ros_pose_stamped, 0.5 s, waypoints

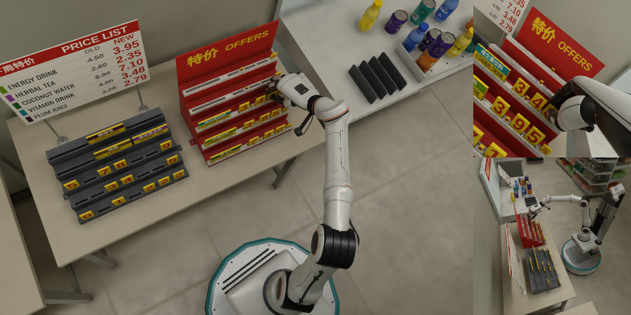R 636 -337 159, 35 0 -94, 94 2 35, 0, tips 26 75 170, 31 98 182, 5 94 183, -13 47 95, -28 47 89. Base. Camera 223 278 1353, 24 -28 -93, -58 -81 9
pose: {position: {x: 0.6357, y: -0.3369, z: 0.1589}, orientation: {x: 0.689, y: 0.703, z: 0.124, w: 0.128}}
gripper: {position: 0.0000}
thumb: {thumb_x: 0.0255, thumb_y: 0.0750, thumb_z: 0.1701}
index: {index_x: 0.0309, index_y: 0.0983, index_z: 0.1818}
middle: {middle_x: 0.0048, middle_y: 0.0938, middle_z: 0.1830}
ring: {ring_x: -0.0128, ring_y: 0.0468, ring_z: 0.0954}
little: {little_x: -0.0280, little_y: 0.0475, little_z: 0.0891}
base: {forward: 0.0000, left: 0.0000, turn_left: 0.000}

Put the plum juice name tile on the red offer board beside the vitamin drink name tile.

pose: {position: {x: 0.6360, y: -0.3366, z: 0.1578}, orientation: {x: 0.689, y: 0.703, z: 0.124, w: 0.126}}
gripper: {position: 0.0151}
thumb: {thumb_x: 0.0238, thumb_y: 0.0693, thumb_z: 0.1719}
index: {index_x: 0.0307, index_y: 0.1090, index_z: 0.1808}
middle: {middle_x: 0.0050, middle_y: 0.1001, middle_z: 0.1803}
ring: {ring_x: -0.0135, ring_y: 0.0464, ring_z: 0.0954}
little: {little_x: -0.0266, little_y: 0.0478, little_z: 0.0891}
base: {forward: -0.0001, left: -0.0001, turn_left: 0.000}
